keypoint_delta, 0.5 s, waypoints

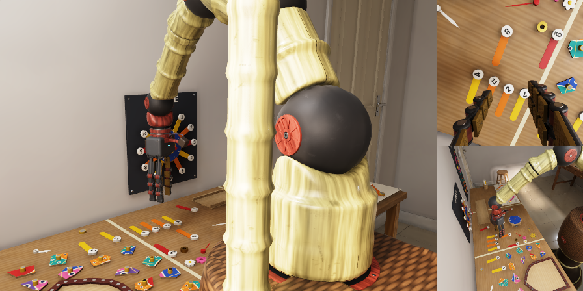R -171 389 1111, 1 100 0, -38 0 -93, 55. Base. Camera 527, 0 21 98, 100 -1 0

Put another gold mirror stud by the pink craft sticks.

R300500491520501488479501513 B500500500
